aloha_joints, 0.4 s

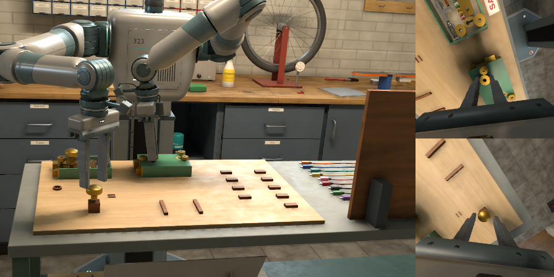R joints 86 32 -82 78 -95 94 0, 714 -228 977, 0 0 -100, 71 -71 0, 52. L joints 116 -3 -122 114 -75 59 -2, 446 -43 949, 4 13 -99, -96 26 0, 29. Torso joints 723. Base. Camera 2021 -291 1481, -93 24 -28, 23 97 7
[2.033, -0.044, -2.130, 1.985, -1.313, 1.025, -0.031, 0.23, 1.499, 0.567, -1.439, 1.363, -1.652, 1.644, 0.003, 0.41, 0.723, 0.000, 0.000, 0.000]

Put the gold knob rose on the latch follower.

[2.020, -0.052, -2.140, 1.982, -1.329, 1.016, -0.020, 0.16, 1.499, 0.567, -1.439, 1.363, -1.652, 1.644, 0.003, 0.41, 0.723, 0.000, 0.000, 0.000]
